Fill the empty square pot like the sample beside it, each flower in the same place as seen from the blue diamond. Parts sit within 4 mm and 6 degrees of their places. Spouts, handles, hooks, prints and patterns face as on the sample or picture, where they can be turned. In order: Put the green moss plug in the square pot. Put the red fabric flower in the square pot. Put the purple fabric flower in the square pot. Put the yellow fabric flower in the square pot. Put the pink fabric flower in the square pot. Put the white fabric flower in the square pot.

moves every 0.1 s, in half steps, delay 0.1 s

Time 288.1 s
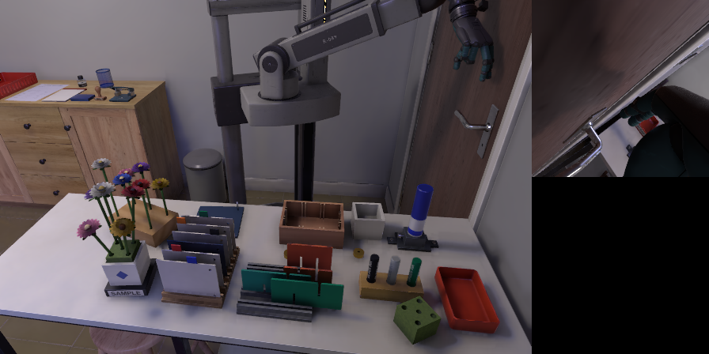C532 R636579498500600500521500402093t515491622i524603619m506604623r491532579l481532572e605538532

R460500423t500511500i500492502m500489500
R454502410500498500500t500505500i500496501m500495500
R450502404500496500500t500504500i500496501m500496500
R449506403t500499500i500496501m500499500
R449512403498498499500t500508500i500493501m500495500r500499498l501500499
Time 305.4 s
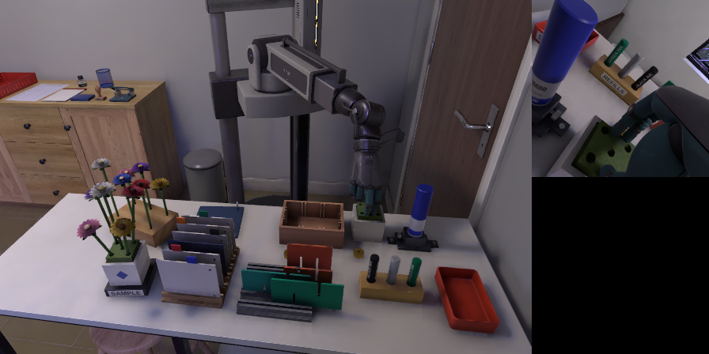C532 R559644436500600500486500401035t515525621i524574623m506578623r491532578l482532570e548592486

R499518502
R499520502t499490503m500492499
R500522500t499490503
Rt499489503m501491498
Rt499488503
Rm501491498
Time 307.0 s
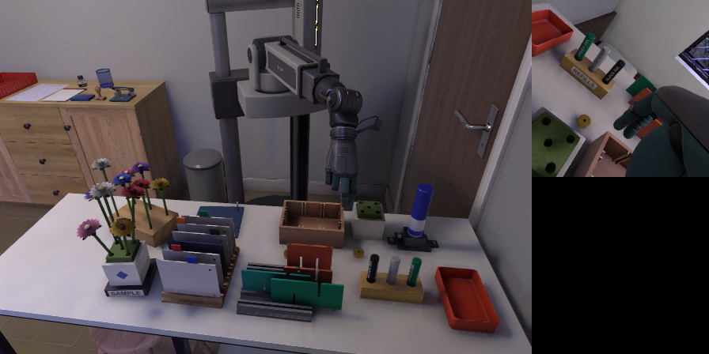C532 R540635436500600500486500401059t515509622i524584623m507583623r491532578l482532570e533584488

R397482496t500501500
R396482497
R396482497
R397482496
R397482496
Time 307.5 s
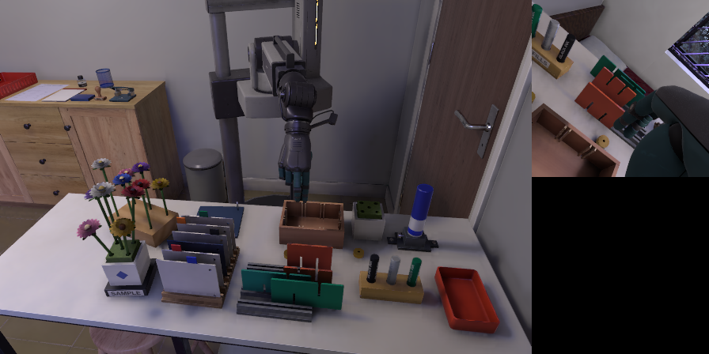C532 R512629436501600500486500401058t515511622i524584623m507584623r491532578l482532570e510580488

R399484497
R399482497
R399482497
R396482497
R396482497
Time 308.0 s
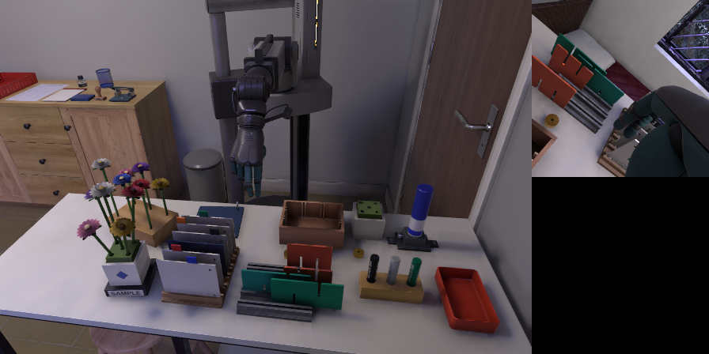C532 R484624435501600500486500401058t515511622i524584623m507584623r491532578l482532570e487575487

R399482497
R399482497
R399482497501502503500
R399484497
R399482497
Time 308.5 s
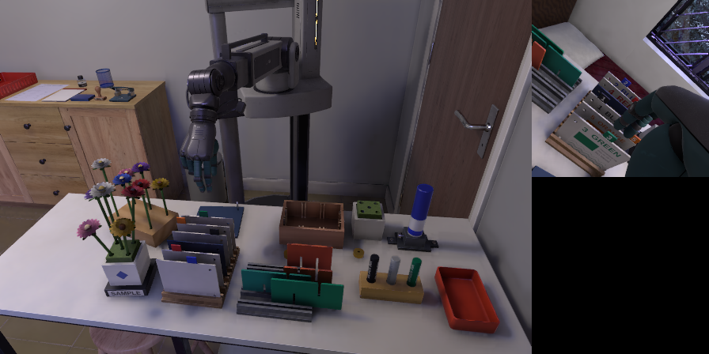C532 R456619435500600500485500401058t515511622i524584623m507584623r491532578l482532570e464571486

R399482497500502500500
R399482497
R403482497
R408484497
R421486498
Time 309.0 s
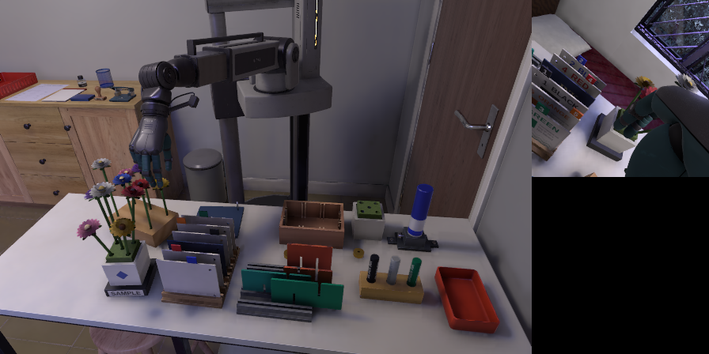C532 R428614434501600500485500401058t515511622i524584623m507584623r491532578l482532570e441566483

R445490497
R467494498
R485496498
hold
hold
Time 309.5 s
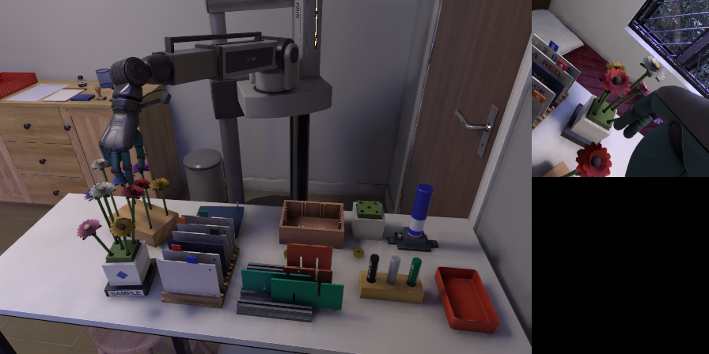C532 R414611434500600500485500401058t515511622i524584623m507584623r491532578l482532570e428564482

hold
hold
R504502497
hold
hold
R503500499
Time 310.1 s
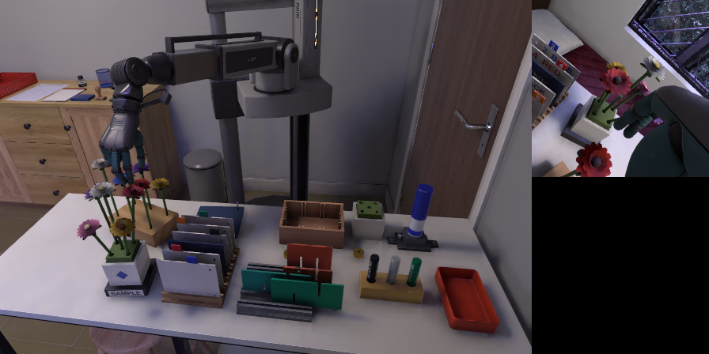C532 R415612434500600500484500401058t515511622i524584623m507584623r491532578l482532570e429564482

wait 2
R504512497t500503500i500498500m500498500
R505524498i500499500
R504532500t500509499i500497500m500495499r500499498l501500498
R503536499t500501500i500498500m500499500r500499500l500500501
R501530498t500503499i500498500m500497499r500500499l501500500
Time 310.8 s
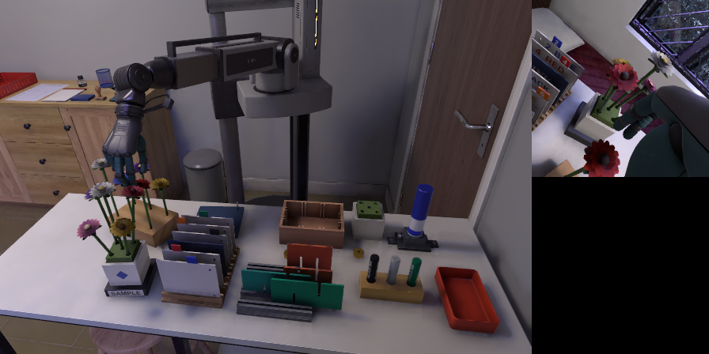C532 R415616434500600500484500401052t515515622i524583623m507581623r491531578l482532570e430568482

R501524498t500496500i500500499m500501500r500500501l500501501
Rt500497500i500500499
R501504498i500501500
hold
hold
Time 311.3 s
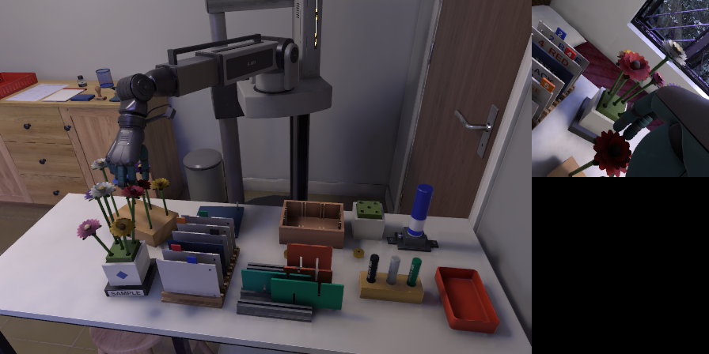C532 R415621434500600500484500401052t515514622i524582622m507581623r492531579l482533570e430572482

Ri500499500
Rt500501500i500497500m500498500
R505498498t500504500i500494500m500495500
R508498498i500494500
Ri500495500m500495500
Rt500502500i500495500m500495500
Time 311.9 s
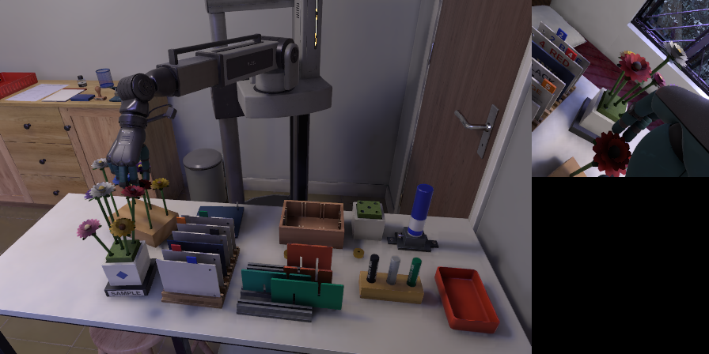C532 R416621434500600500484500401045t515516622i524577623m507577623r492531579l482533570e430572482

R501496498t500497500i500501500m500495500
R501490498t500499500i499500500m499500500
R501476498t500508499i499497500m500498500r500500498l501499499
R501460498t501515497i499492499m500495498r500499496l501499497
R501442498t501519496i500490499m500491497r500499496l502499496
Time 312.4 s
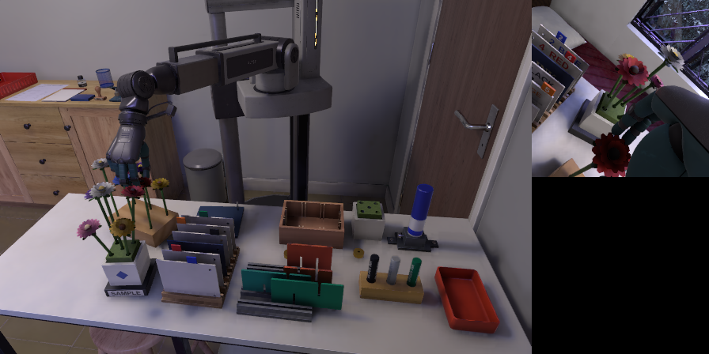C532 R416618434500600500484500401043t515516622i523575623m506574623r492531578l482532570e430570482

R505426498501500498500r500499496l502499496
R520414497505500496500t501518496i499489498m499490497r500499496l502499496
R538412494506502494500r500499496l501499496
R564434492506502494500m500490498r500499496l501499496
R587460491506500494500r500499496l501499496
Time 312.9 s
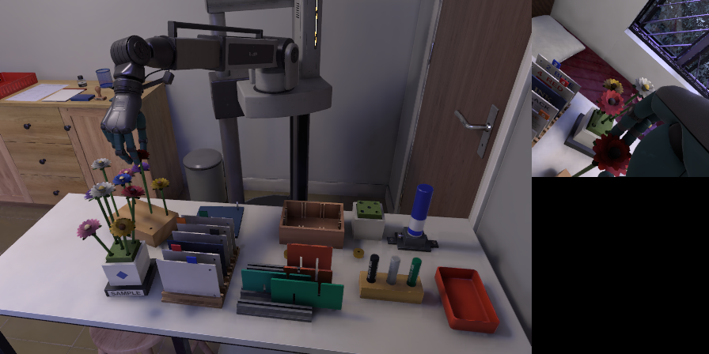C532 R421598433503600502484503401037t515519621i523572623m506571622r492529573l484531563e433552481

R603480488505500496500m500492498r500499496
R605492487503502495500r500499496l500500498
R607498488504502493500r500499496l500501499
R607500488504500493500
R604500489505500496500
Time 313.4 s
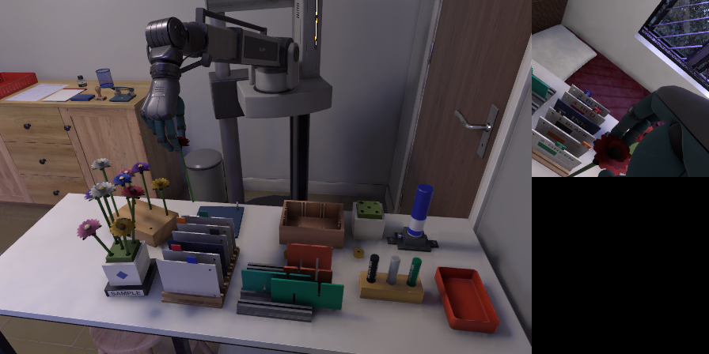C532 R447592431507600506483507402034t515521621i523571622m506570622r492528568l484530558e454547478

R604500489505500496500r500500497l500501499
R607500488504500493500
R607498488504502493500
R604498489503502495500
R604498489503500495500t501516496i500491499m499491497r500501498
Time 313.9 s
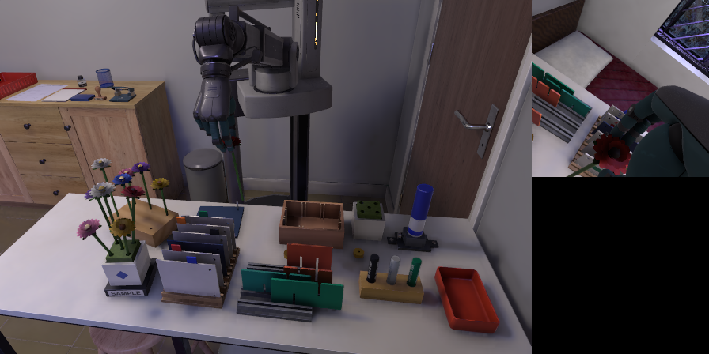C532 R477592429512599510482512402034t515521621i523570622m506570622r492528565l483531557e477546475

R604498489504500493500
R605498487504500493500
R604500489503500495500
R604500489505502496500
R604498489506502494500
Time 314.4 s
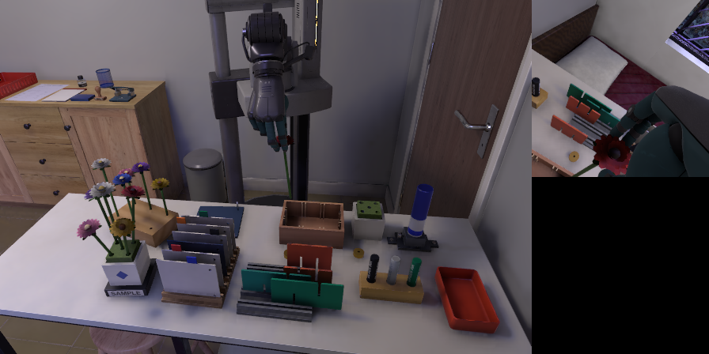C532 R506591426516598513482516403033t515521621i524570623m506569622r492528564l483531556e499545471

R603498488504500493500
R603500488504500493500
R602504490503500495500
R584526496503500495500
R563548503
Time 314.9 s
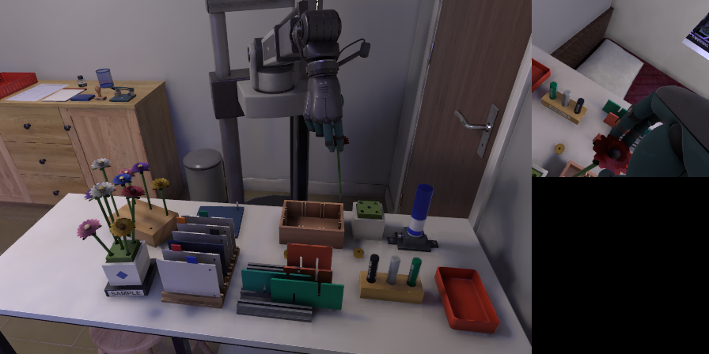C532 R535591424520596517482521404033t515521621i524570623m506569622r492528564l483531556e522544466

R537550504
R516538504
R503520502
R498506499
hold
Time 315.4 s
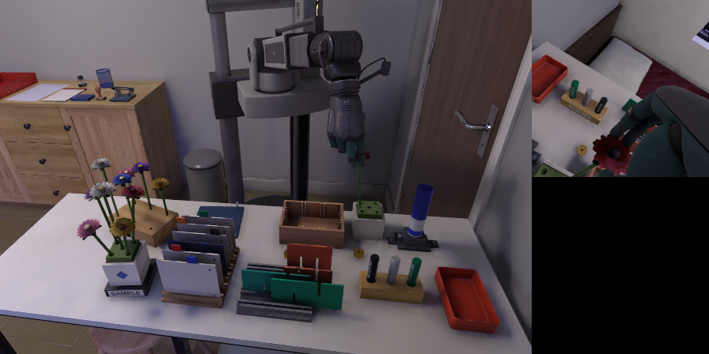C532 R545601425522596518482522404033t515521621i524570623m506569622r492528564l483531556e529553467

hold
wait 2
R497500498
R496500500
hold
hold
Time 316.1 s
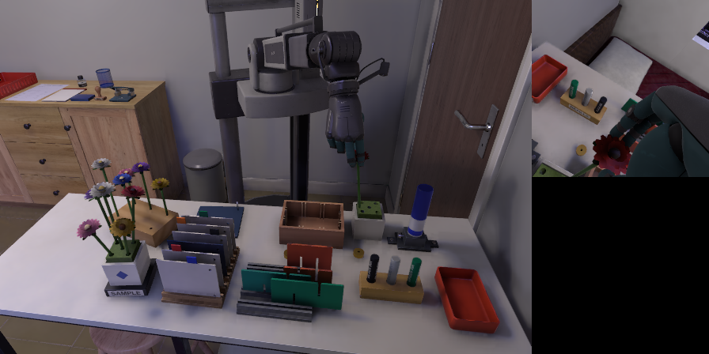C532 R544601425522596517482522404033t515521621i524570623m506569622r492528564l483531556e529553467

hold
R499506502498502495500
R497512505496504491500
hold
hold
R501500498
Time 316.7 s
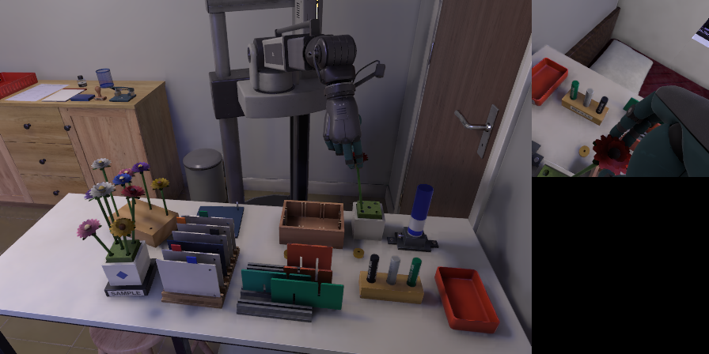C532 R544603426526595515482520404033t515521621i524570623m506569622r492528564l483531556e527555469

hold
hold
hold
R500506500
R500510500
R500512500
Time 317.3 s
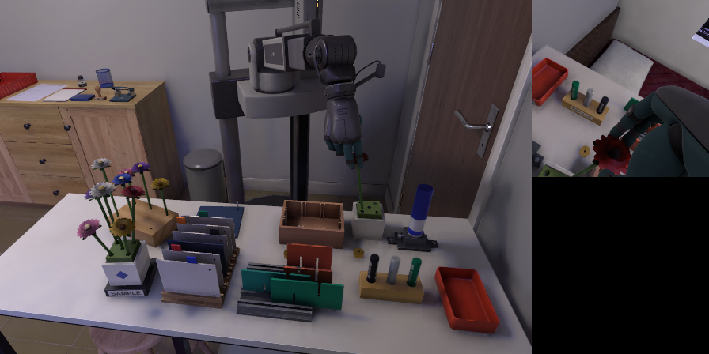C532 R544603426526595515482520404033t515521621i524570623m506569622r492528564l483531556e527556469

R502512501
R503514502
R503518502
R503524502
R505530503
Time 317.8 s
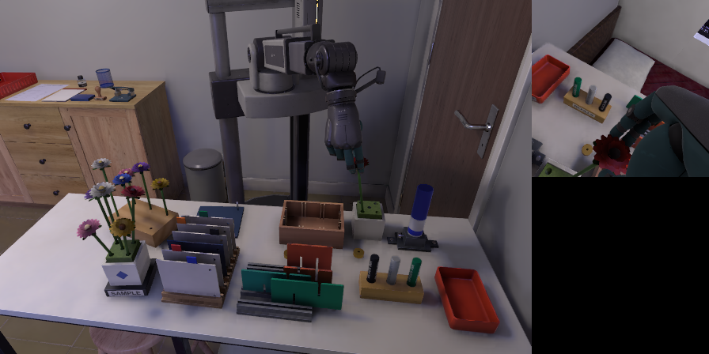C532 R545607427526595515482520404033t515521621i524570623m506569622r492528564l483531556e528559470

R505530503
R505528503
R503526502
R503522502
R502514501
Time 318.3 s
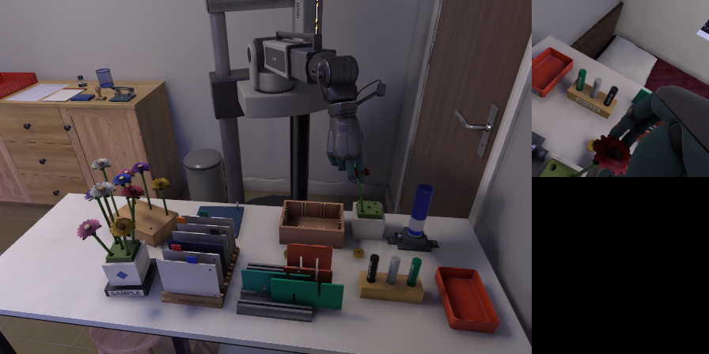C532 R546615428526595515482521404033t515521621i524570623m506569622r492528564l483531556e529565471

hold
hold
R499500497
hold
hold
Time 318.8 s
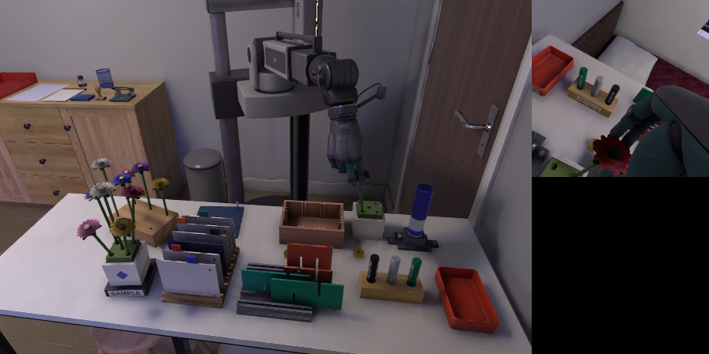C532 R547616428526595515482520404033t515521621i524569623m506569622r492528564l483531556e529566471

hold
Rt500508499i499496499m500496499
R498500499t500501500i500499500m500499500r500500501
Rt500499500i500501500m500501500r500500501
Rr500500499
Rt500500499i500501500m500501500r500500499
Ri500501500m500501500
Rt500496500i500505500m500506500r500500501
Rt500492501i500512500m500511500r499501506l499501504
Rt500490501i500512500m500511500l499500506
Rt500495500i500507500l499500510
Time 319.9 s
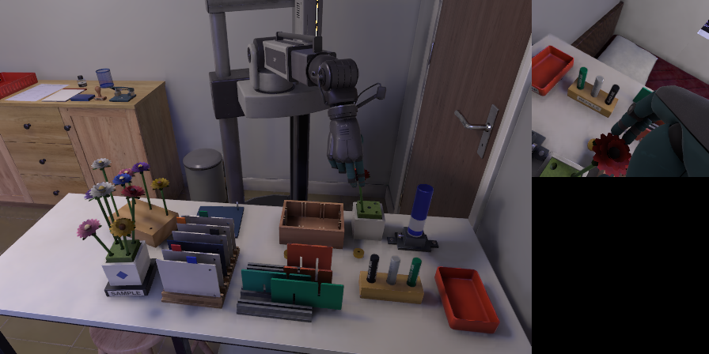C532 R547616428526595515482520404047t515514621i524577623m506577622r492529567l483531558e529566471

Rt500501500r499502507l500501507
Rt500502500r500502506
Rr500501503l500501502
Rr500501502l500500502
R498498499r500500502l500500504
hold
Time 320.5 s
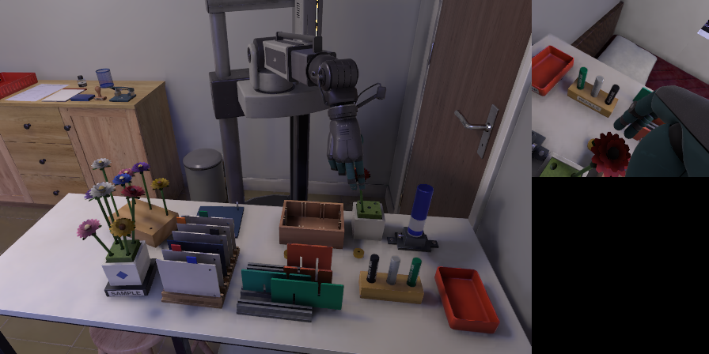C532 R547616428526595515482520404058t515511622i524584623m506583622r492531576l482532567e529566471

R496488495l500500502
R492472493
R472462496500504500500
R443462503499512502500
R418474512500518504500
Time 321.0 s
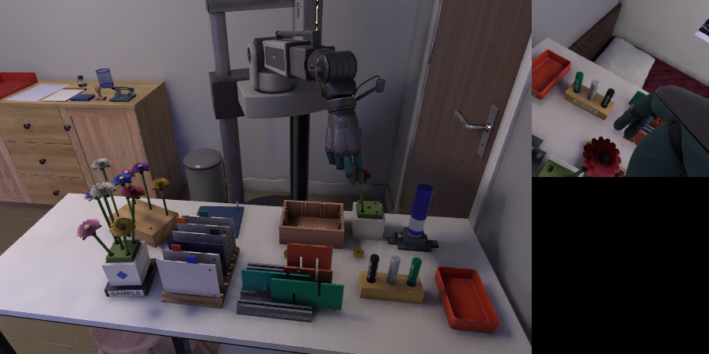C532 R544610427526595515480520404058t515511622i524584623m506583622r492531578l482532570e527561471

R403488517501524507500
R397498521502528508500
R394500522502528508500
R395500520501528507500
R394500522501528507500
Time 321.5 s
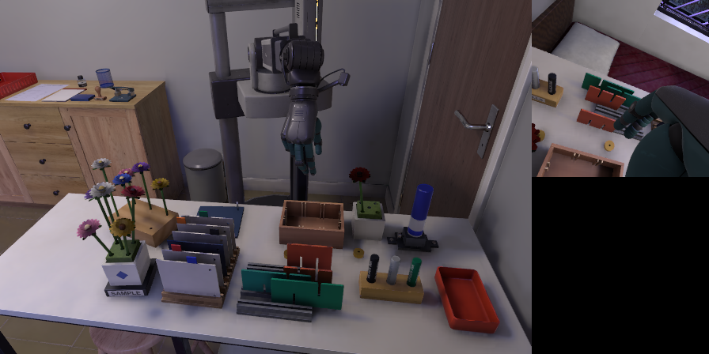C532 R518607432524597510459519411058t515511622i524584623m506583622r492531578l482532570e512558477

R396500522502528508500
R397500521501528510500
R395500520501528510500
R394500522502528508500
R397502521502528508500
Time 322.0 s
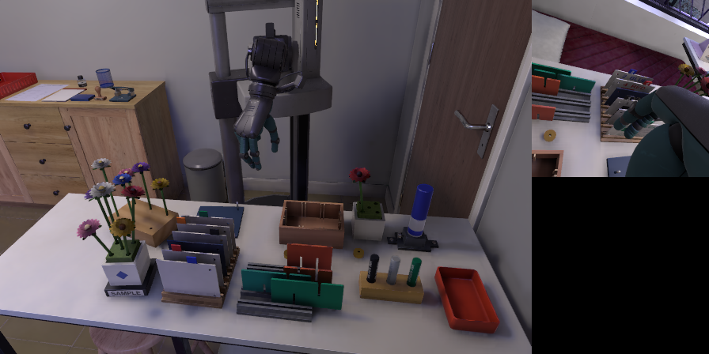C532 R490606438519598505436516425058t515511622i524584623m506583622r492531578l482532570e496558483

R395502520501528510500
R397500521501528510500
R395500520502528508500
R395500520502528508500
R397502521501528510500
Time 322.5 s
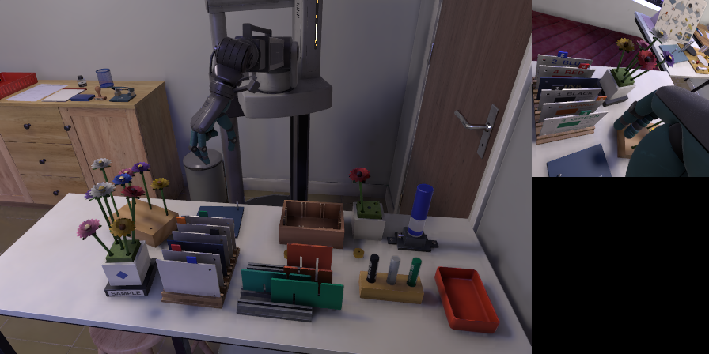C532 R461606444514599501418512445058t515511622i524584623m506583622r492531578l482532570e480558485

R395502520501528510500
R395500520501528510500
R397500521502528508500
R395500520502528508500
R401500518500526509500
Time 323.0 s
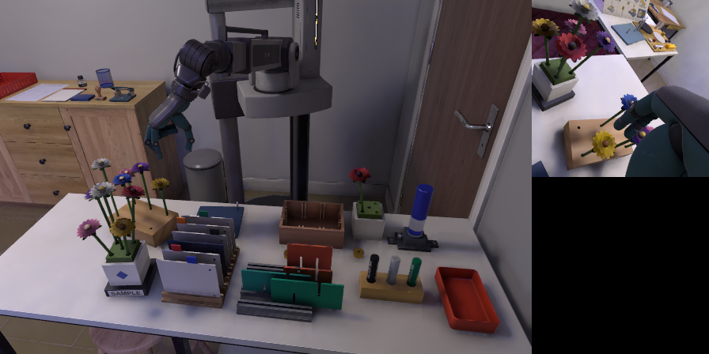C532 R436606450507600500406507466058t515511622i524584623m506583622r492531578l482532570e463559485

R406500517500526509500
R422500514501522507500
R445500508502514505500
R469500503503508504500
R488502500501504503500
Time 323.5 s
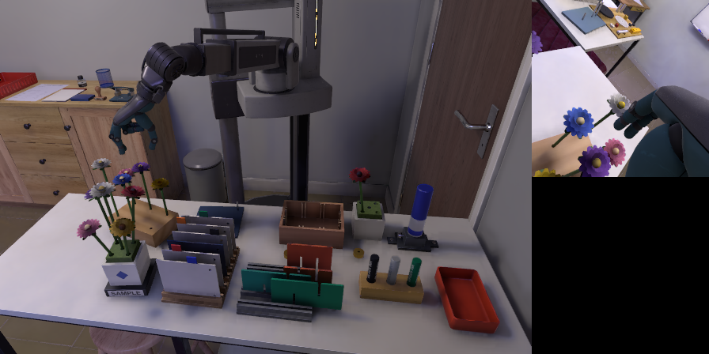C532 R410606455501600500401501488058t515511622i524584623m506584622r492531578l482532570e447560483

R498502499
hold
hold
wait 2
R504500497
hold
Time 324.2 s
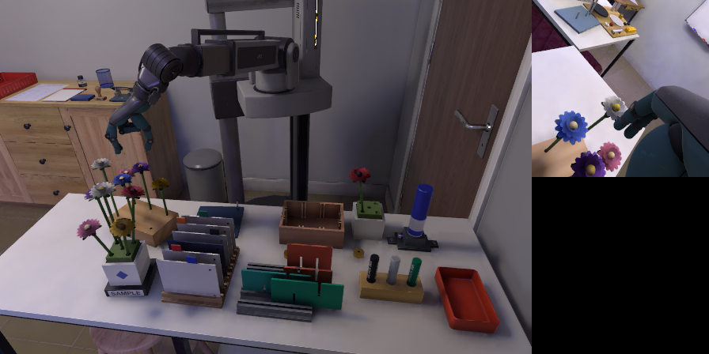C532 R408606455500600500400500490058t515511622i524584623m506584622r492531578l482532570e446560483

hold
hold
R502518501t500503500i500497500m500498500
R505536503t500504500r500500499
R503550502t500501500i500499500m500499500
R503558499t500501500i500499500m500499500
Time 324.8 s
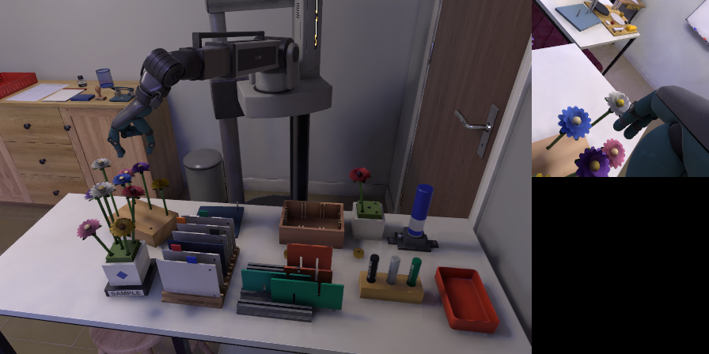C532 R409610456500600500400500490054t515513622i524582623m506582622r492531578l482532570e447563484

R501550498t500508499i500495500m500496500r500499497l501500498
R501536498t500499500i500499500m500500501r499500500l501500500
R501518498t500498500i500501500m500501500
Rr500501501
hold
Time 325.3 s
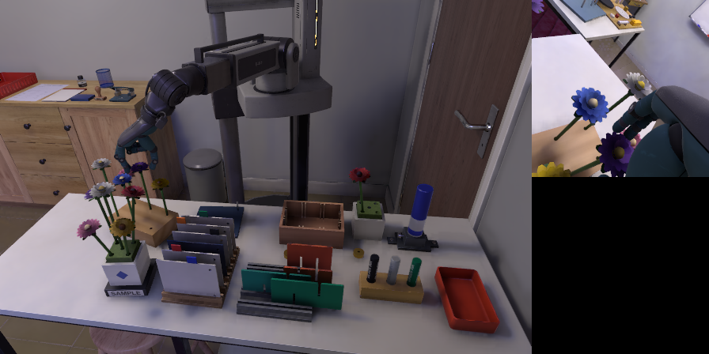C532 R409621456500600500400500490051t515515622i524580623m506581623r491531578l482532570e447573484

Rl500501501
Ri500498500m500499500
R499500502t500504500i500495500m500496500
R500500504
Ri500495500m500496500
R500498500t500502500i500495500m500496500
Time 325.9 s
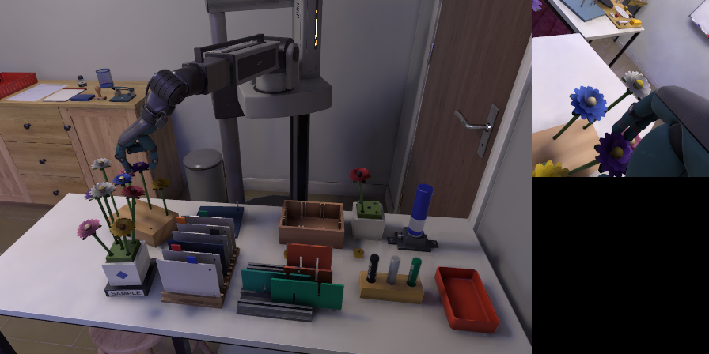C532 R409621457500600500400500490046t515517622i524577623m506578623r491532579l482533570e447573485

R501496498i500498500m500496500
R501490498t500497500i500501500m500496500
R501476498t499500500i500498500m501500500
R500460500t500508499i500495500m500498500r500499498l501500499
R502442508502498501500t501516497i499491499m500494498r500499496l501499496
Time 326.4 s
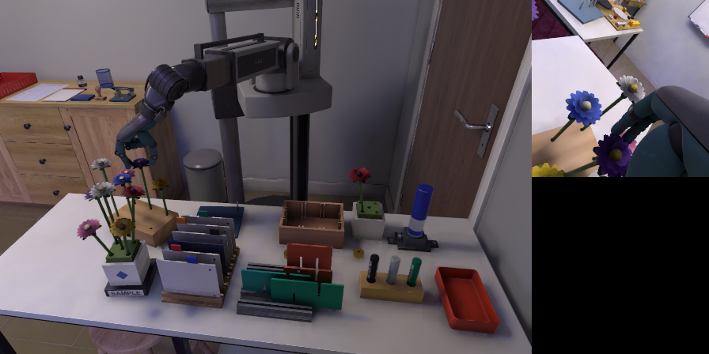C532 R409618457500600500400500490045t515515622i524575623m506575623r491532579l482533570e447570485

R507430520503496499500t502519496i499490499m500491498l502499496
R519424536503492499500i499490498r500499496l502499496
R534422546504486500500t502518496i499488498m500490497r500499496l501499496
R559434537506484501500r500499496l501499496
R584450517506484501500m499491498r500499496l501499496
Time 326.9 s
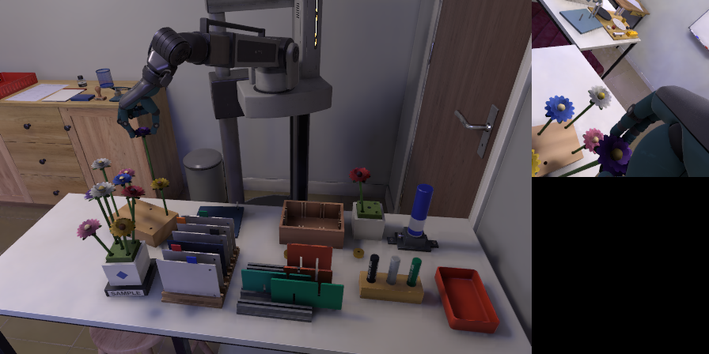C532 R414597465500600502402500482037t515519621i524571623m507572622r492530573l483531564e451555493

R599472495507484499500t501518496m499492498r500499496l501500496
R605492480507486499500r500499496
R607500472507488499500r500499496l500500498
R608500471505488498500t502517496r500499496l500500498
R610502471504486500500
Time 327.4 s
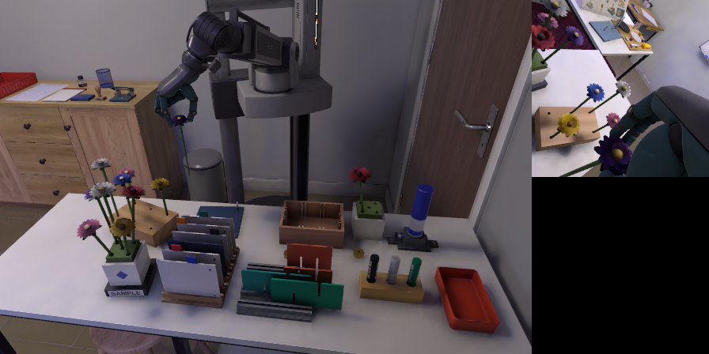C532 R441592463498600508405500469034t514521621i524570623m506571622r492529568l484530558e472549494

R610502471504486500500r500500496l500501499
R608500471505486498500
R608500471505486498500
R607502472505488498500
R610502471505488498500
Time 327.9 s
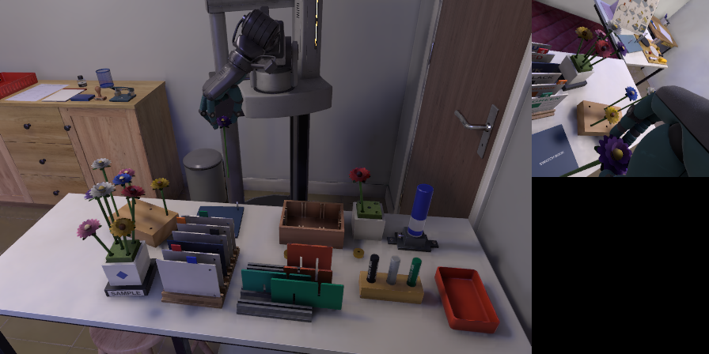C532 R467592457496599512409501459034t514521621i524570623m506571622r492528565l483531556e495548490

R607502472505488498500
R607500472505486498500
R607500472505486498500
R608502471504486497500
R607502472504488497500
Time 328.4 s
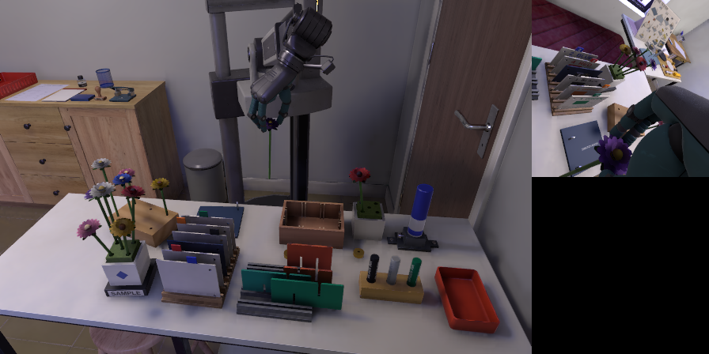C532 R500591450494598516415503447034t514521621i524570623m506571622r492528565l483531556e518548483

R607500472505488498500
R607500472505486498500
R607500472504486500500
R604500473504488500500
R606500474505488498500
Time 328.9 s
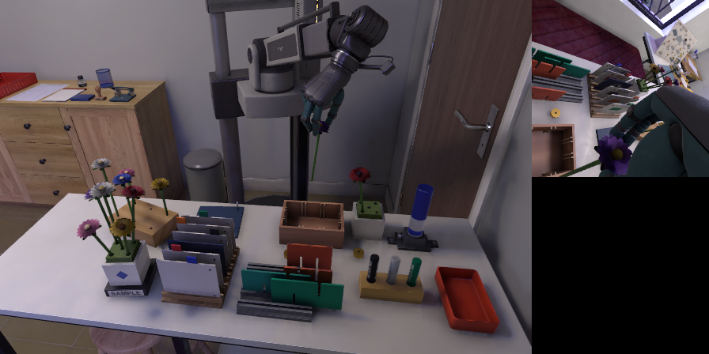C532 R529591443491598520422505437034t514521621i524570623m506571622r492528565l483531556e542547477

R604500473505486498500
R604500473504486497500
R604500473504486497500
R602500472505488498500
R599504466504488500500
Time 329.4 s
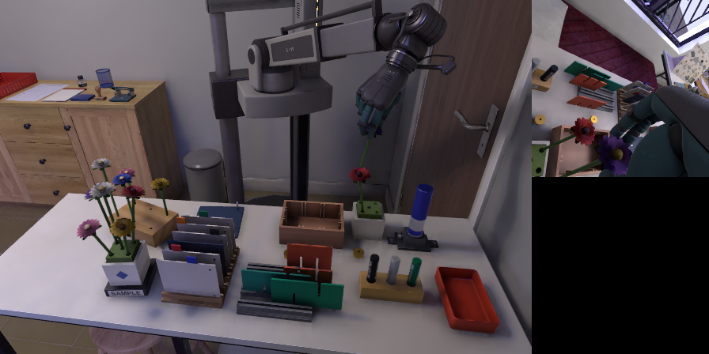C532 R558591437488597523431509428034t514521621i524570623m506571622r492528565l483531556e566545469

R586512456504488500500
R544528442503492499500
R503542433
R486544451
R485536478
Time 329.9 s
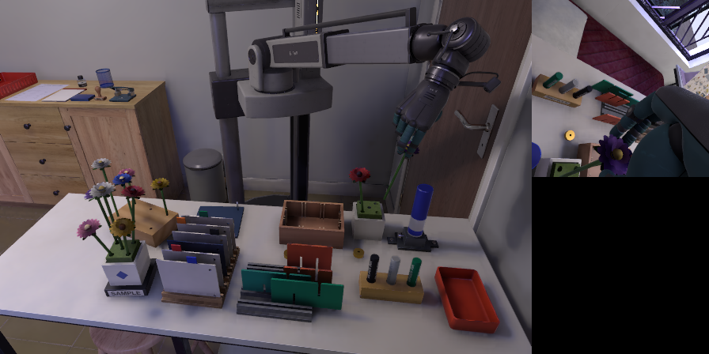C532 R571598423486596525436511424034t514521621i524570623m506571622r492528565l483531556e581549456

R491520495
hold
hold
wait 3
R494498499
Rt503516496m500494498r500500498
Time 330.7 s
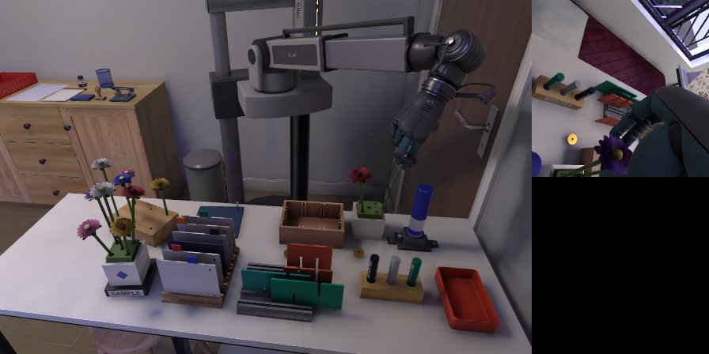C532 R570602422487596524436510424034t514521621i524570623m506571622r492528565l483531556e580554454

hold
hold
R498506499499498502500
R497512501499498506500
R497510501
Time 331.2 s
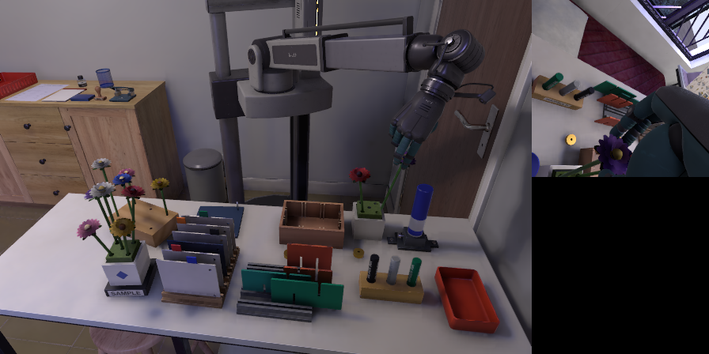C532 R570602422486596524436510424034t515521621i524570623m507570622r492528564l483531556e579554454

hold
hold
hold
R496504500
R496508500
R495510502
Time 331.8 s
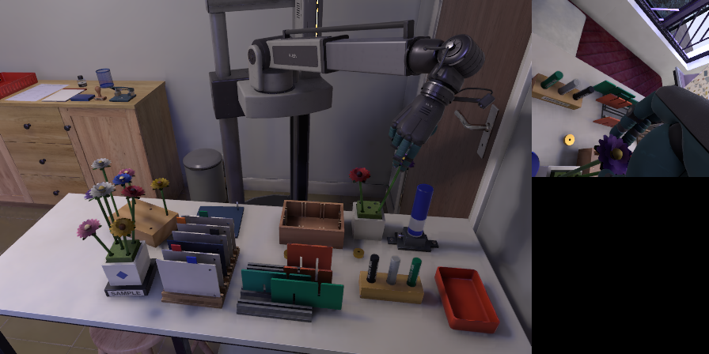C532 R569604422484596524436508423034t515521621i524570623m507570622r492528564l483531556e580556454

R495512502
R496516503
R496518503
R495524504499500502500
R495528504
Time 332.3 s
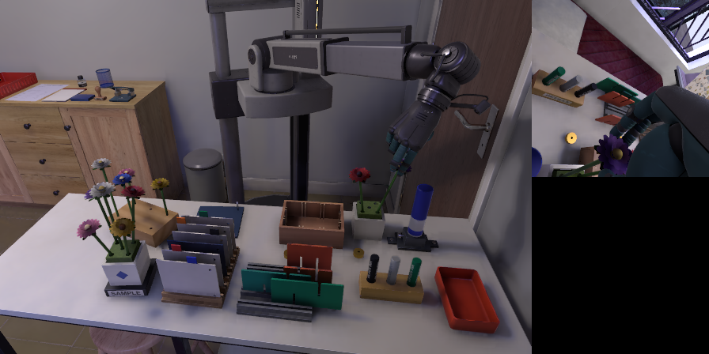C532 R569608423484596524436508423033t515521621i524570623m507570622r492528564l483531556e579559455

R495528504
R495528504
R494526506
R494522503
R495514502
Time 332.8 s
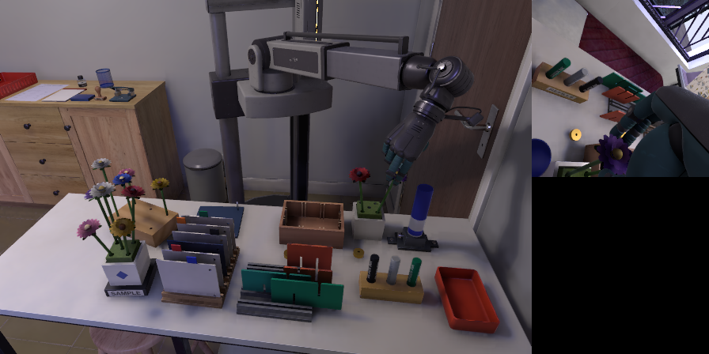C532 R568615424483596523436507423033t515521621i524570623m507570622r492528564l483531556e579566457

hold
R498504499
R499502497
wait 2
R498500499t501511498i499493499m500496499
Rt500504500i500498500m500499500r500500499
Rt500499500i500501500m500501500r500500501l501500500
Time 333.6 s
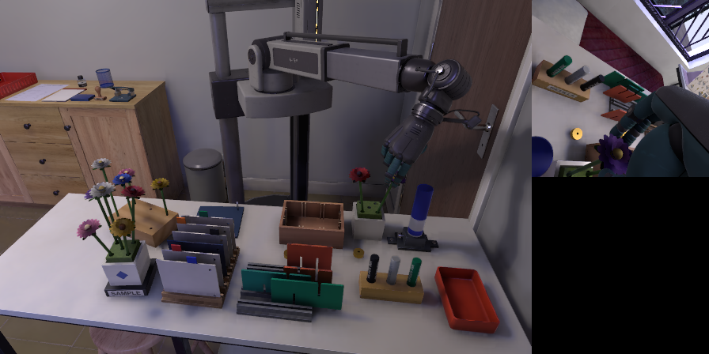C532 R568616425483596523436507423033t515522621i524570623m507570622r492528564l483531556e579567457

R498498499r499500500l500500499
Ri500501500m500501500r500500499l499500500
R499494497t500500499r500500499l500500501
R501480494t500498500i500503500m500503500l500500501
R499462490t500494500i500509500m500508500r500500503l501499504
